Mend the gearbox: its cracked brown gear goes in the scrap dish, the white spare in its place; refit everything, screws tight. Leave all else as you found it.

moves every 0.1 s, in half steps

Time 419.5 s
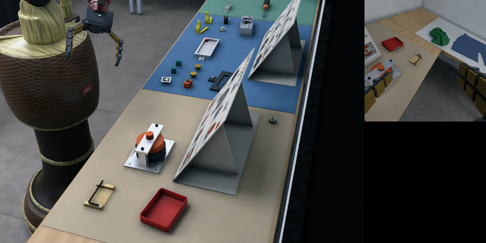C537 R426659545500553415407468481132e376534627

R497498501500500500460
R494498491503506502460
R490498475506516506460
R484496454513530509500
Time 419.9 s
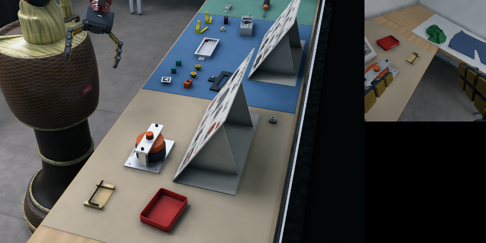C537 R425659542492555417407466487129e378534626

R481498438518542512460
R479500429530548510460
R478502424538550508460
R482500421543546499460
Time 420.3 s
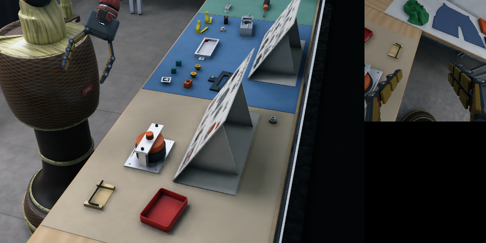C537 R422660527463570439409460509095e389534614

R486502422547542490460
R492502424546536480460
R501500422545532472467
R508498417541524462500
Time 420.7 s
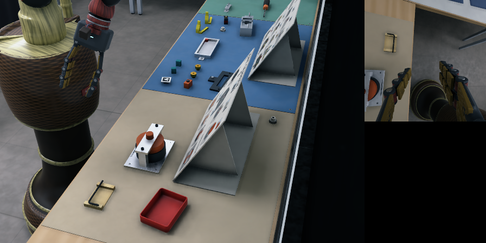C537 R421661511465590476407469521058e392537597

R514494412536518452500
R516488405528512446500
R517482401518508440500
R516478398507506438500
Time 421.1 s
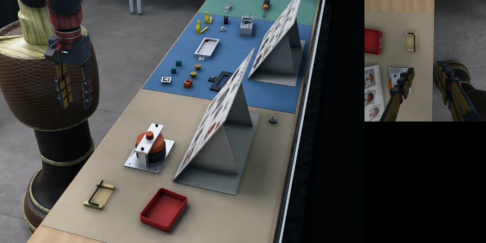C537 R424659490501600495403502526048e386541581

R514472402498504441500
R508472417492502450500
R505476437489500462500
R502484463489500476500
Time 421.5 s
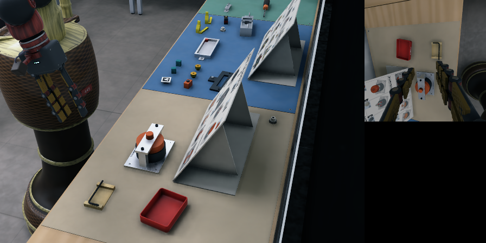C537 R425654473532594491409533526048e378544573

R502492489
hold
hold
hold
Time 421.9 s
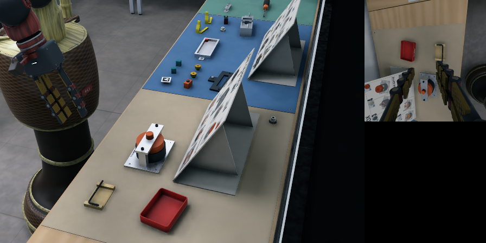C537 R425654473534593489410535526048e377544572

R498498503
hold
R497496505
R497494508
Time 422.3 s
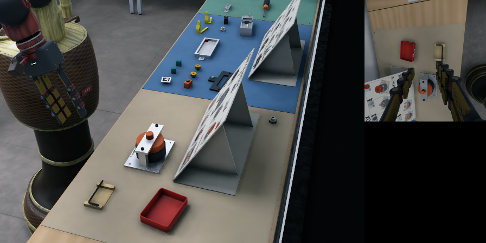C537 R425654473534594489410535526048e377544572

hold
hold
hold
hold
R499500502
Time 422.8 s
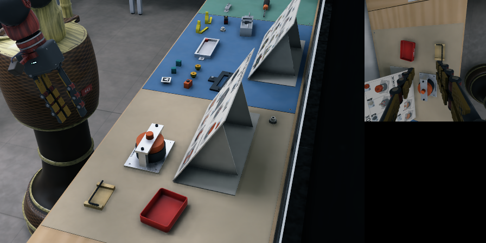C537 R425654473534594489410535526048e377544573

R498510503e503520492
R500522504e503532492
R500532504e502544494
R501536503e503548492
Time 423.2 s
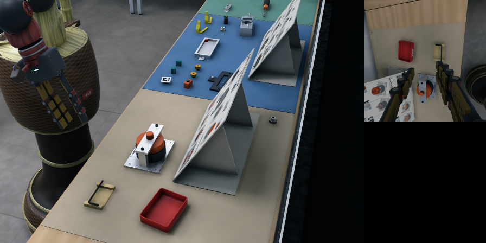C537 R425660473534594489410535526048e377549573

R498546503e502552489
R498552503e503552488
R499548502e502550489
R501540503e503548492
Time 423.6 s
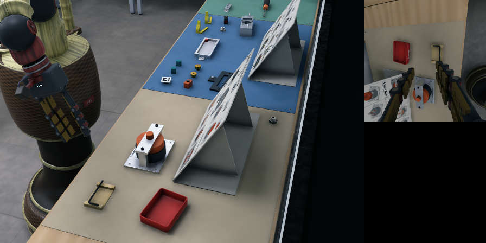C537 R425670473534594490410535526048e377558572

R501538503e502548494
R500540504e503550492
R498538503e502550494
R499538502e502550494
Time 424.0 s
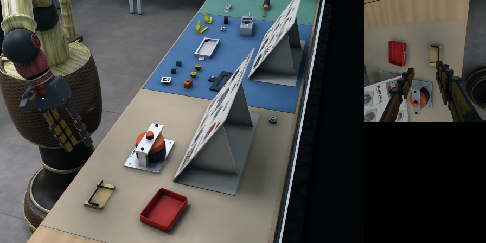C537 R425679473534594489410535526048e377567572

R499540502e503550492
R500540504e503548492
R500538504e502546494
R500538504e503548492
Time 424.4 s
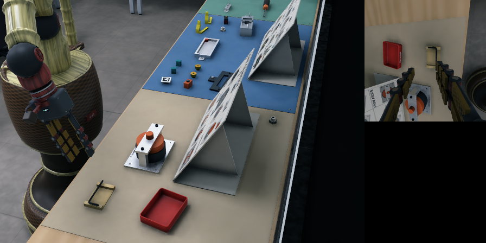C537 R425688473534594489410535526048e377576572

R499538502e503548492
R499540502e503548492
R499536502e502546494
R500536504e502546494
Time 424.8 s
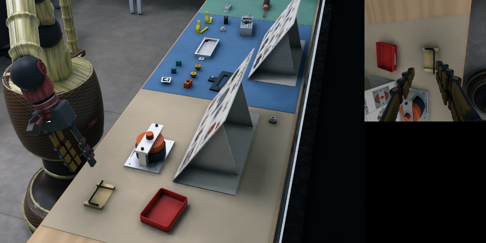C537 R425697473534594489410535526048e377585572

R500534504e502546494
R498538503e503548492
R499540502e503548492
R499540502e503548492
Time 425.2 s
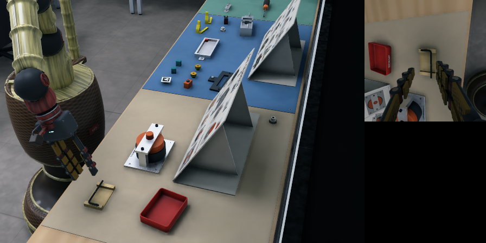C537 R425706473534594489410535526048e377594572

R501540503e503548492
R501536503e502546494
R501528503e500544496
R498518503e501536498
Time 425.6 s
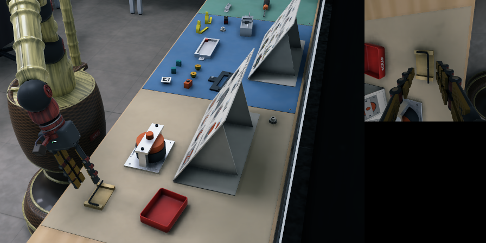C537 R425713473534594489410535526048e377602572

R498508503
hold
hold
hold
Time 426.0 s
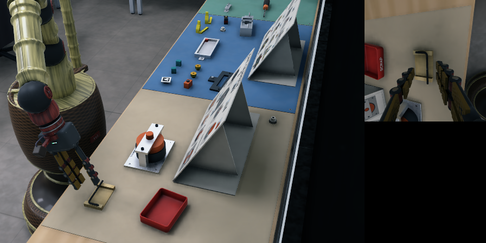C537 R425714473534593489410535526048e377604573

hold
R501498503501500498467
R501506503
R502516501
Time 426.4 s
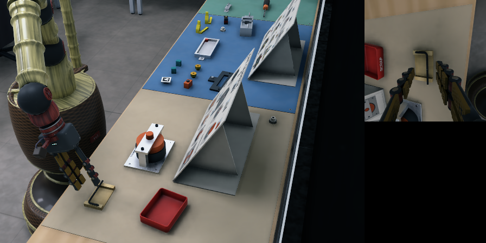C537 R425715473534593490410536526046e377604572

R505530503500502500500
R508538503
R508538503
R509530501
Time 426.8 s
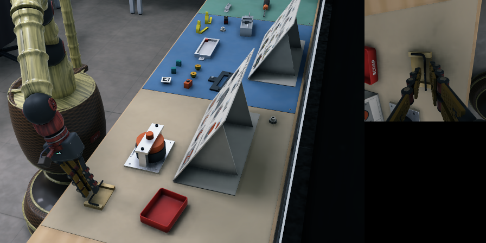C537 R427722473534593490411536527018e378607569

R507520500
R504512500499500497485
R502504501
hold
